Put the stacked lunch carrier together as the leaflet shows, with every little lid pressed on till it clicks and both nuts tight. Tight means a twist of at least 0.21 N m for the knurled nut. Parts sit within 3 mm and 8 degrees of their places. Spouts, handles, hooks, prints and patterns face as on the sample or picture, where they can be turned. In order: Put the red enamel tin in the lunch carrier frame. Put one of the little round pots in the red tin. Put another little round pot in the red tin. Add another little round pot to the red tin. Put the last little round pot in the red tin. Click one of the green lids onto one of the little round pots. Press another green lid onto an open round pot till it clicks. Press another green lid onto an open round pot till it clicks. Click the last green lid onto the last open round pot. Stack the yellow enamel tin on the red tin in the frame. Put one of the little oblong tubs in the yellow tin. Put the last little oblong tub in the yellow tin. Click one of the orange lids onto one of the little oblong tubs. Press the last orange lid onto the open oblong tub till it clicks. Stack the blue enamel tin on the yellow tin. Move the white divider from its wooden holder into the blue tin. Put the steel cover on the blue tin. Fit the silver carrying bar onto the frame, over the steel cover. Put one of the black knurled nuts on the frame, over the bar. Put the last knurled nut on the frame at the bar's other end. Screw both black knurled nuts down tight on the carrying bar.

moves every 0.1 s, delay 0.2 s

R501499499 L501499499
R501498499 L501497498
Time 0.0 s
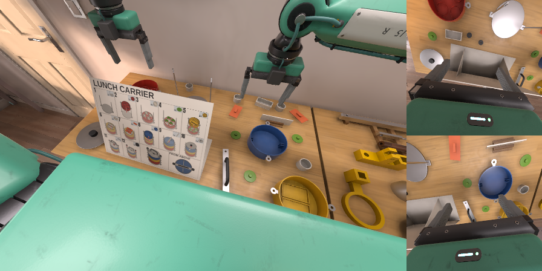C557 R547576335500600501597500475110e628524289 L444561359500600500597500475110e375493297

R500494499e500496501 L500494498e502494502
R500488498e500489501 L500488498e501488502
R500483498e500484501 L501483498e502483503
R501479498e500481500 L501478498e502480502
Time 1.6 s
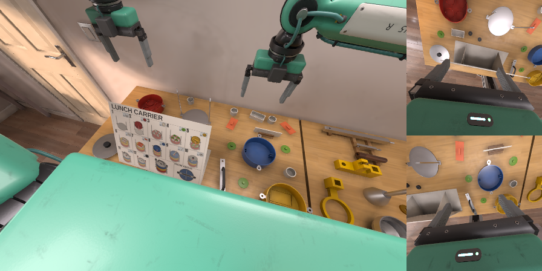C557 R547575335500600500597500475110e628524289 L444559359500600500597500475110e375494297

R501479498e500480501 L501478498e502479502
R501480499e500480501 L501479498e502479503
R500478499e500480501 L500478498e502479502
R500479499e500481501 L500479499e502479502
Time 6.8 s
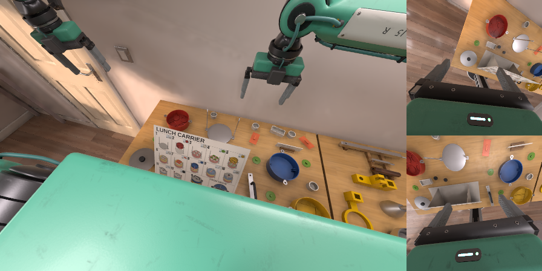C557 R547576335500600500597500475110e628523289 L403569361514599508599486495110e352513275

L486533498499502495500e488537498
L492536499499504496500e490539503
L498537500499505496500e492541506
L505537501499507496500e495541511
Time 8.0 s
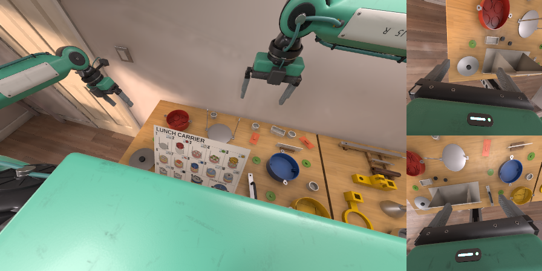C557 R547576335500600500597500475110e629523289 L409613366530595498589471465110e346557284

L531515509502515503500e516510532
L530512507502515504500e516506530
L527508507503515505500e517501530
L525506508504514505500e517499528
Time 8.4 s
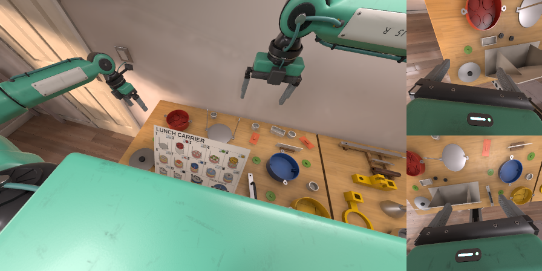C557 R547576335500600500597500475110e628523289 L423622370524597494580476445110e352563297

L522504508503513505500e517497526
L519503507503512506500e517493525
L517501506503511506500e516491523
L514499506504510506500e515491520
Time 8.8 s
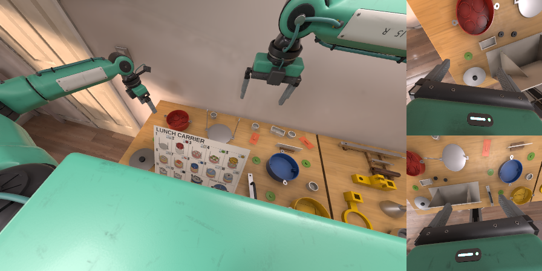C557 R547577335500600500597500475110e628523289 L433625374515599494568485428110e359563309

L511498506503509505500e514493517
L509498505503508505500e512491515
L507499504502507505500e511492513
L506497504502505504500e510495511
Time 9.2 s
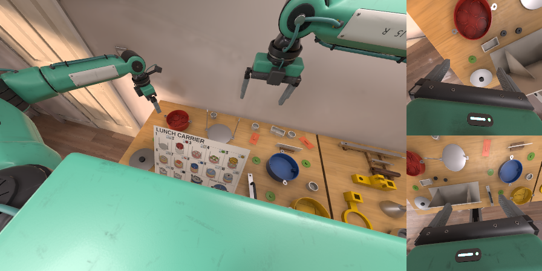C557 R547577335500600500597500475110e628523289 L438625377506600497558494419110e364559317

L505497503502504503500e507495508
L503499500501503502500e505495506
L502498499
hold
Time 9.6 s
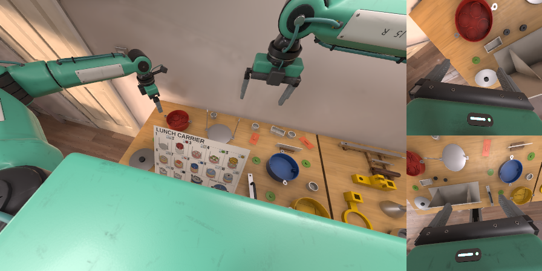C557 R547576335500600500597500475110e628523289 L440625379500600499552499414110e368555321

hold
L501499499501500500500
hold
L502500500500501500500
L504505503500504500500
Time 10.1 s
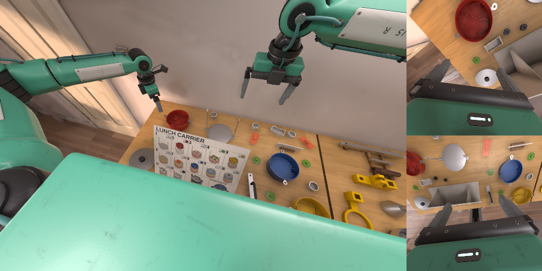C557 R547576335500600500597500475110e628523289 L440624379500600500551500414110e368554321

L508512509500508500500
L512519516500511500500
L515525521501515500460
L517529523501517500460
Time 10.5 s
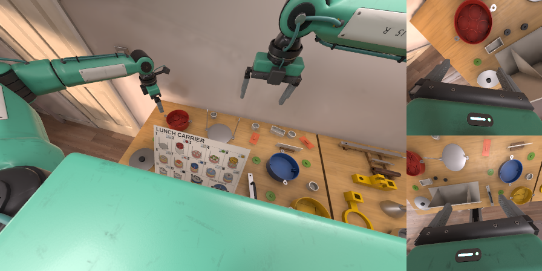C557 R547576335500600500597500475110e628523289 L442627382500600500546500411110e371555324

L518529524501518500460
L518530524501518500460
L518530524501518500475e533514521
L519530525501518500500
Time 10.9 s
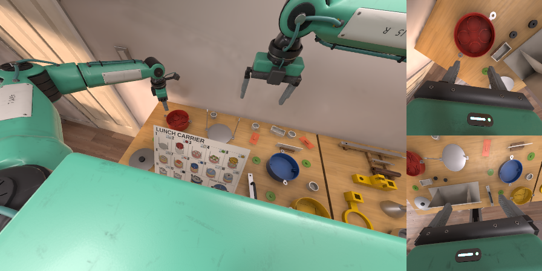C557 R547576335500600500597500475110e628523289 L449639392500600500523500403058e381561332

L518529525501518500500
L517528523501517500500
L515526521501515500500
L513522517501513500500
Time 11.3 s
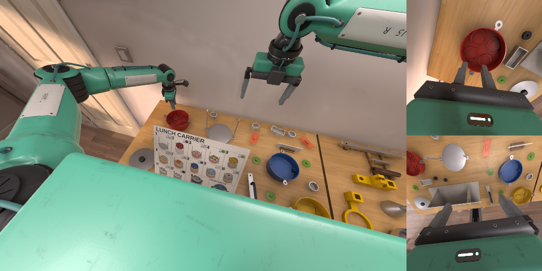C557 R547576334500600500597500475110e628523289 L456653403500600500496500400033e394567339

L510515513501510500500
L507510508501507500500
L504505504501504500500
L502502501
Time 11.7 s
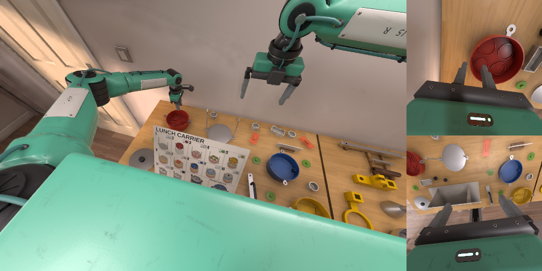C557 R547576334500600500597500475110e628523288 L462663411500600500476500403033e406574343

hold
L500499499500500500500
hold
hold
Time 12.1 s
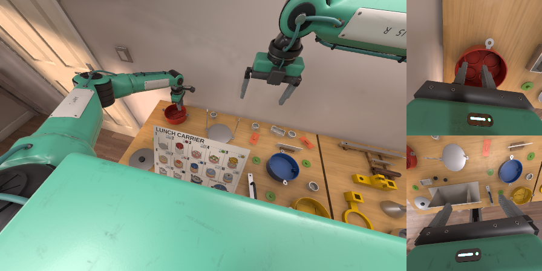C557 R547576334500600500597500475110e628523289 L463665413500600501473501404033e408576344

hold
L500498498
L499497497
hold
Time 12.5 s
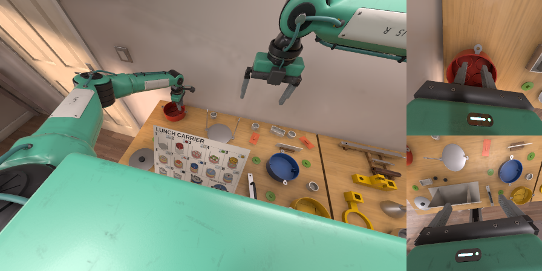C557 R547576334500600500597500475110e628523289 L463665413500600501472501404033e408576344

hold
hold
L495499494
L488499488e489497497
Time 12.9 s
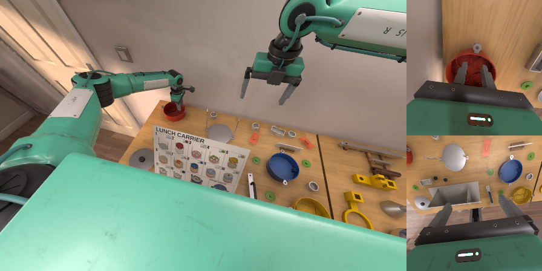C557 R547576334500600500597500475110e628523289 L463664412500600501472501404033e408575344

L478499480e477494492
L471498475500501500500e470495488
L471499475e470496486
L476499478e476497488
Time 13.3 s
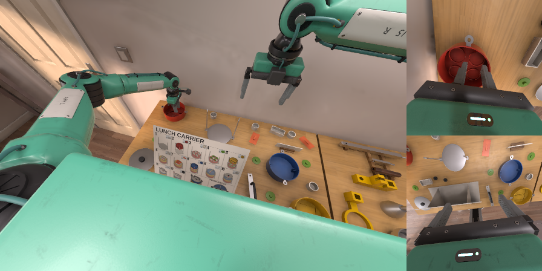C557 R547576334500600500597500475110e628523288 L456665406500600501472501404033e401574341

L483499484e484499491
L489499489e491499495
L495500494
hold
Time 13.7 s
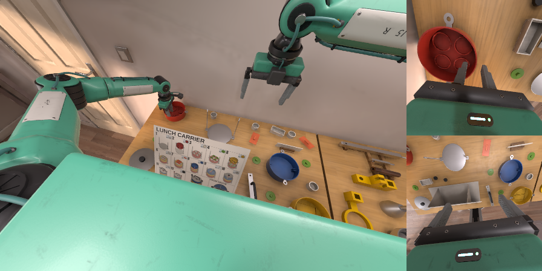C557 R547576335500600500597500475110e628523289 L447665399501600501472501404033e389572336

hold
hold
R503506501 L501504499
R506513506501502500500 L501511499
R511524512502503499500 L500515499
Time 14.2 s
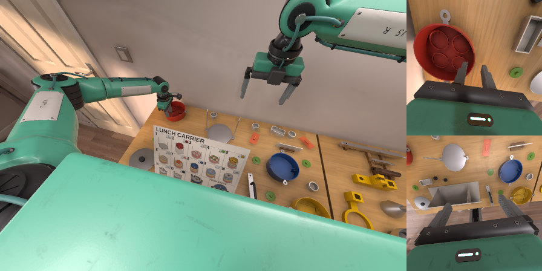C557 R547576334500600500597500475110e628523289 L446665398500600501472501404033e388571335

R515534517502504499460 L500517499
R518540520502505499460 L500517499
R519542521503505499460 L501516498
R519542521503505499500e503520503 L501512499
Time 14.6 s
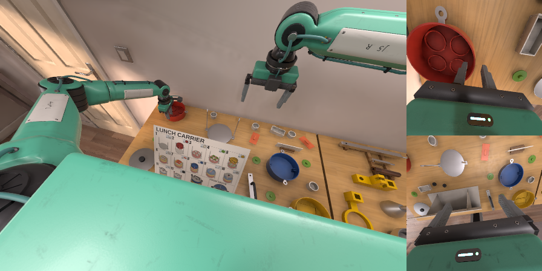C557 R551586340501600502596500472106e630529290 L446671398500600500472501404033e389574335

R519543521503505499500e501520504 L500510498
R518542522503505499500e501521504 L500505498
R518543522503505499500 L500501499500500500468
R519544522503505498500
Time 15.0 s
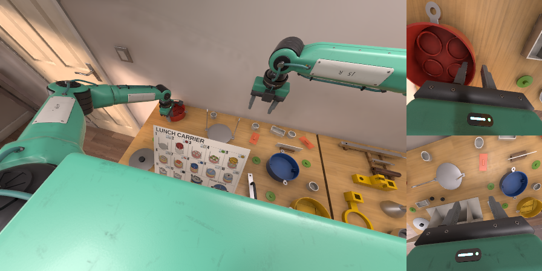C557 R559605350503600505593499464066e631538291 L446677398500600500472501404033e391578335

R519544522503505498500
R518542522504505499500
R518542521504505499500
R519543521503505499500
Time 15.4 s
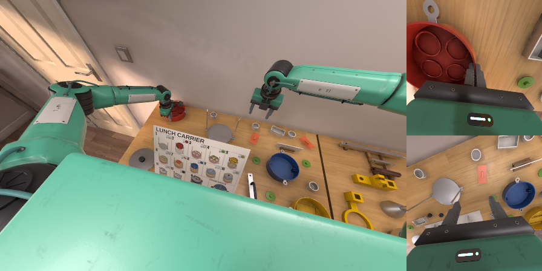C557 R567624360506599509590498457066e630548293 L446678398500600500472500404003e391578335

R519543522503505499500 L501497499
R518542523503505499500e487523510 L501490499
R518542522503506499500 L501482499
R518540521504505499500 L504474497
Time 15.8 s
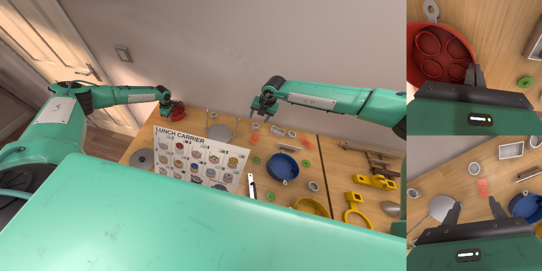C557 R575643370508599512587499451066e628558295 L446678398500600500472500404003e391578335

R517539519504505499500 L508468494e496484501
R515533517503504499500 L514459491501501500500e496480502
R512526514502503499500 L518453488e496479502
R509519509502502499500 L521450487500501500500
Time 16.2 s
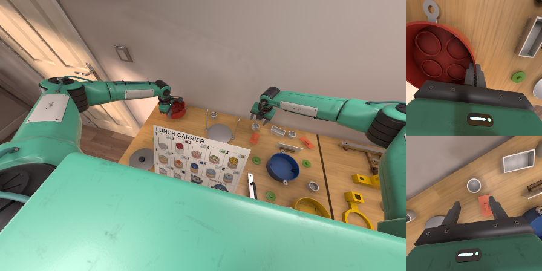C557 R583661379511598515583500444066e622568298 L447668397500600500472500404003e389573335

R506511505502502500500 L522449487
R503505502501501500500 L522449487500501499500
L522449487
L521450487501501500500e506481505
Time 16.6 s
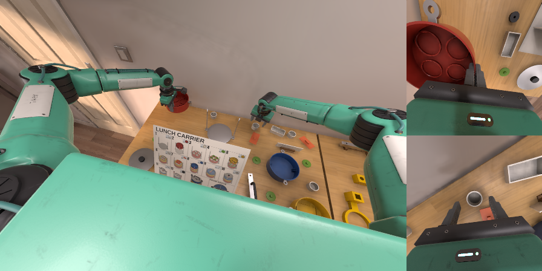C557 R587670384512598517581500441066e618574300 L455648392500600500470500404003e387564335

L521450487e508480506
L522450487500501500500e508480506
L524452486500501500500e510481506
L528455485e514483508
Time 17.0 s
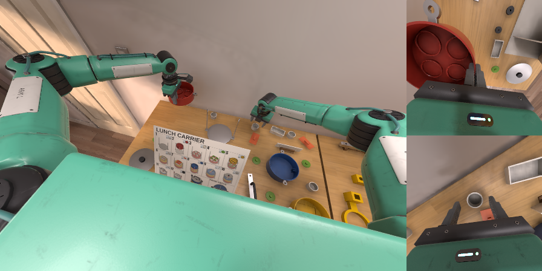C557 R587672385512598517581500441066e617575301 L464628387500600501469501405003e387556336

L532459481501501500500e519485510
L537466478501502499500e522487511
L542474475e528487513
L545483474500501500500
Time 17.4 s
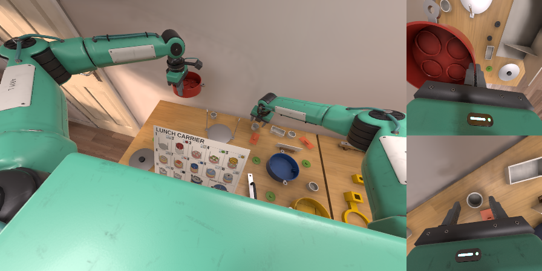C557 R587671385512598517581500441066e618575300 L475609381500600500468500405003e392548339

L547490472500501500500
L547496472
L547499472e540499513
L546505472501501499500e540499511
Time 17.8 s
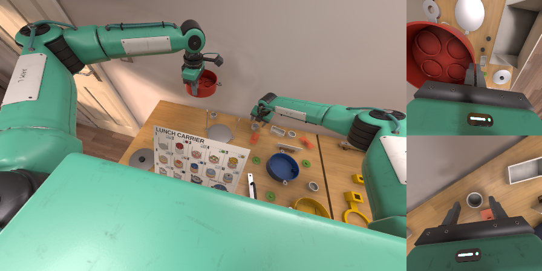C557 R587671385512598517581500441066e617575301 L494601370500600500466500406003e404544344

L543514474501502499500e540506510
L533528479e533515508
L522540486500501500500e525521506
L510548492500501500500e515526503
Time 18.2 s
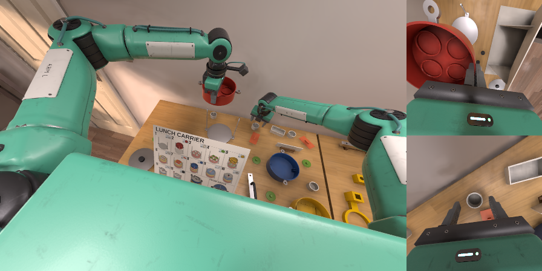C557 R587671385512598517580500441066e617574301 L514604359500600500465501406003e421544349

Re498505501 L503548497e507526501
L499542498501501499500e503525500
L499532499e504517500
L498524498
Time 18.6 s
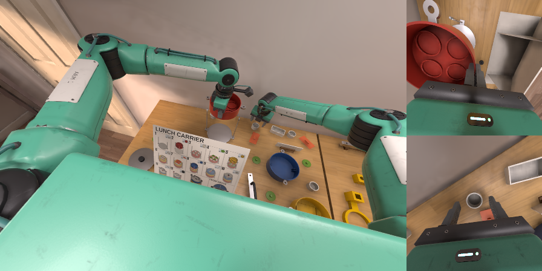C557 R586671385512598517580500441066e617575300 L520623355500600500464500407003e428553351

L499514499
L500505500
hold
hold
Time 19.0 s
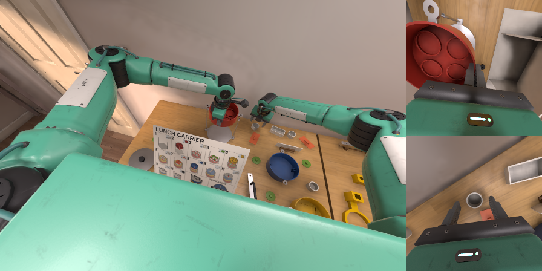C557 R587671385512598517580500441066e617575300 L520635355500600500463500407003e429560351

hold
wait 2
R498498498
hold
hold
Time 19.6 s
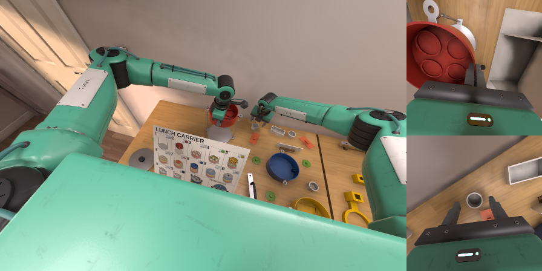C557 R586671385512598517580500441066e617575300 L520636355500600500463500407003e429560351

hold
L500499499
L500501498501500500500
L500503498
L499504499
L499504499
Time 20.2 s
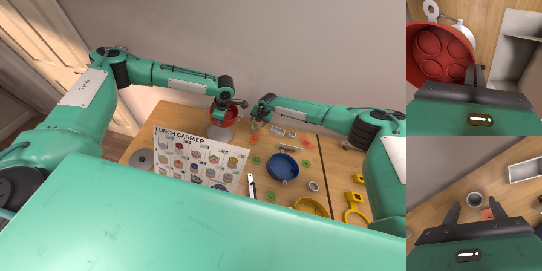C557 R586671385512598517581500441066e617575300 L520636355500600500463500407003e429560351

L499503499
L500503499
L500503499
L499504499
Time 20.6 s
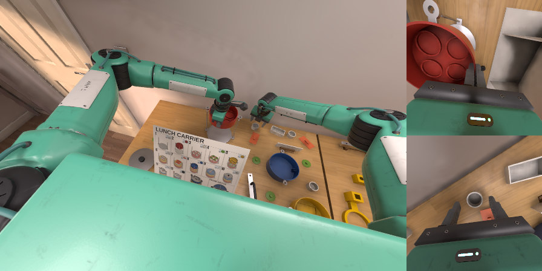C557 R586671385512598517581500441066e617575300 L520638355500600501463501407003e429562351

L499505498
L500504499
L500500499501500500500
hold
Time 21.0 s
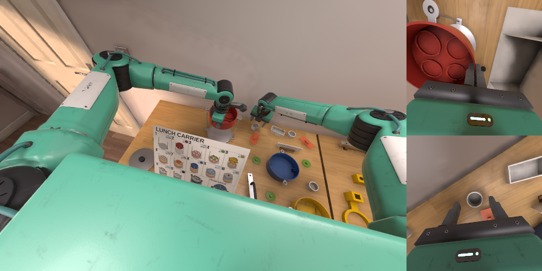C557 R586671385512598517581500441066e618575301 L520641355500600501463501407003e429563351

hold
hold
L500505499
L500514499
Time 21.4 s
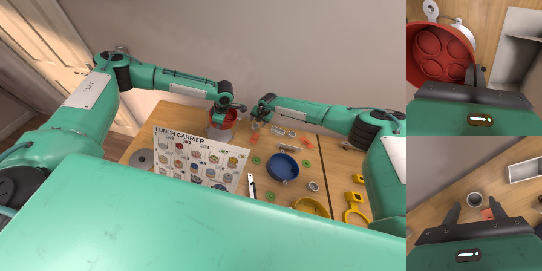C557 R586671385512598517581500441066e618575300 L520641355500600501463501407003e429563350

L499523499
L500529499
L500532499e507517498
L500532499e508516498
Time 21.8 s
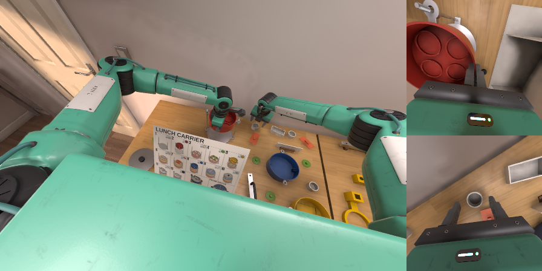C557 R586671385512598517580500441066e617575300 L520649355500600501463501407003e430567350

L499533499e507519497
L499532499e506520496
R500498499 L499528499e506517496
L499523499e506514497
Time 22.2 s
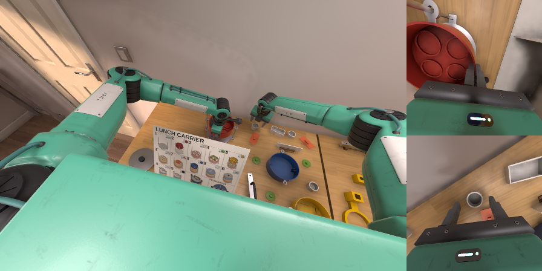C557 R586671385512598517581500441066e617575300 L520664355500600501463501407003e433574349

L500516499
L499511498
L500507499
L500506499
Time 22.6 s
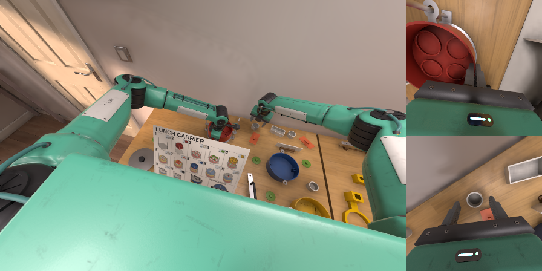C557 R586671385512598517581500441066e617575300 L520673355500600501463501407003e435580348

hold
L499499499
L499499499
hold
R499500498 L499499499500500500514
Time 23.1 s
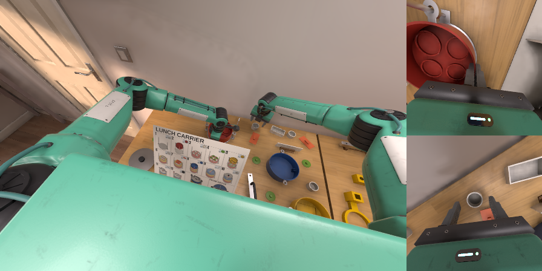C557 R586671385512598517580500441066e617574300 L520676355500600501463501407003e435582347

R499505499
R500511499
R500516499
R500518498 L500498499
R500515498 L500492499
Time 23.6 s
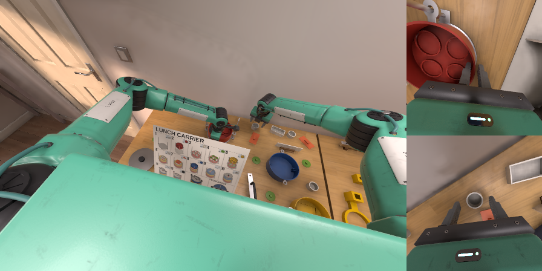C557 R586673385512598517581500441066e617576301 L520676355500600501463501407017e435582347

R500510499 L499483499
R499505499 L496473500
R499500499500500500460 L491468501
R499498499500500500460 L478466504e477476503
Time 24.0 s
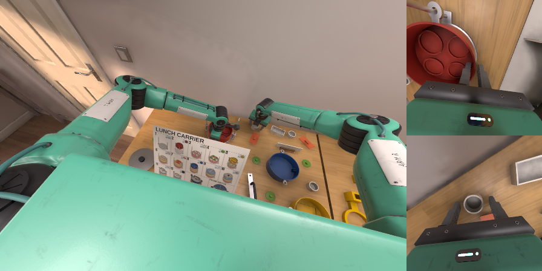C557 R586680385512598517581500441066e614580301 L520672355500600501463501407017e434580348

R499498499500500500460 L465468508
R499499499500500500460 L455477511
R499499499500500500490 L450488511
R499499499501500499490 L448495512
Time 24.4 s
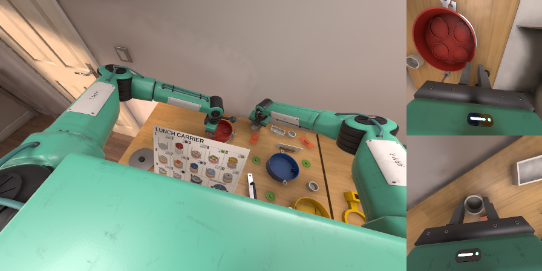C557 R586681385512598517581500441043e614581301 L511659357500600501463501407017e423571349

R500498498501500499490 L447498513e458492487
R500492498500500500500 L448500512e462492486
R500483499 L450499512
R497475499500501500500 L458499509
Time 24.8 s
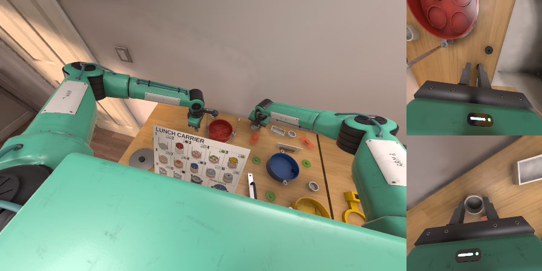C557 R586681385513598518581500441042e614581301 L489656363500600501463501407017e404567344

R492469497500503500500 L465499508
R487461496500505500500 L476499505
R483454496500506500500 L484499503
R480452496500507500500e498473507 L493499501
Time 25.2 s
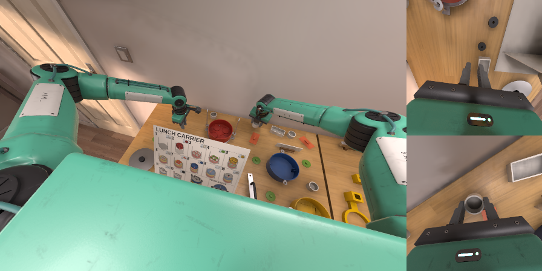C557 R585671384513598518579500439042e617575301 L471656368500600501463501407017e390565337

R479451495499507500500
R479451495499507500500
R477451495500507500500
R471456494500508500500
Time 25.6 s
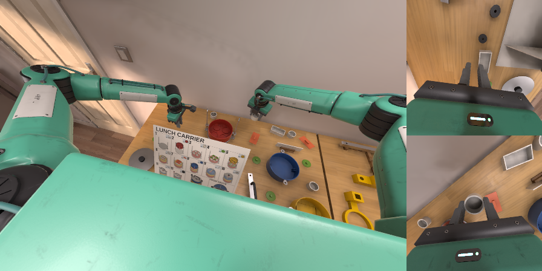C557 R576651383515598516573500432042e618563303 L467656369500600501463501407017e387565335

R465464493500508500500
R457475492500508500500
R452486491500508500500
R450500491500508500500
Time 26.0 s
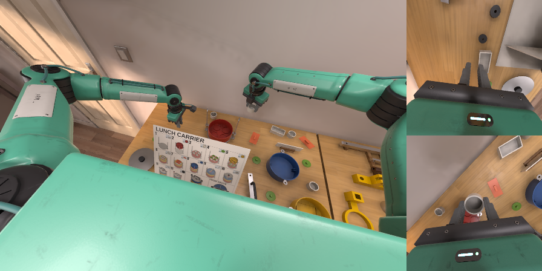C557 R564632381516598514565500424042e614553305 L467656369500600501463501407017e387565335

R453513491500508501500
R465530492500508501500
R479541495500508500500
R491548496500508500500
